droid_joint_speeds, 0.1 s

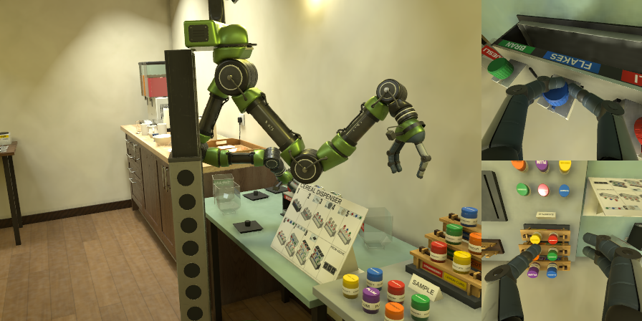R joints 23 33 106 -25 -105 -154, 559 -472 1162, 0 1 -100, -45 89 1, 65, tips 0 -41 145, 12 40 146, -12 40 146. L joints -12 -33 123 -33 -70 -43, 384 204 890, 68 -20 -71, -13 92 -38, 17, tips 0 16 142, 12 -4 138, -12 -32 146. Torso joints 704. Base. Camera -9 -1707 1494, 6 97 -22, 100 -7 -4

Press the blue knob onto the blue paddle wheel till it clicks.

[0.00, 0.00, 0.01, 0.00, 0.00, 0.00, 0.49, 0.000, 0.000, 0.000, 0.000, 0.000, 0.000, 0.000, 0.000, 0.000, -0.21, -0.24, 0.09, -0.09, 0.01, 0.27, 0.98, 0.000, 0.000, 0.000, 0.000, 0.000, 0.000, 0.000, 0.000, 0.000, 0.000, 0.000, 0.000, 0.00]
